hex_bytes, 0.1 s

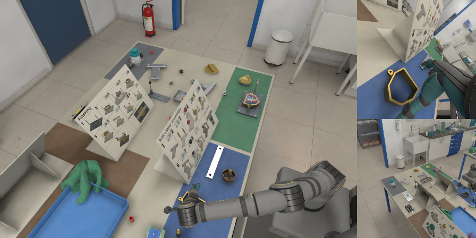R 47 948 343, 0 100 1, 33 -1 95, 81, tips 12 -28 93, 18 107 93, 4 106 94. Base. Camera 1032, -1 77 64, 100 1 0

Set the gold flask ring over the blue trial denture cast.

800800800800800800000800800800800800800800800800800800800
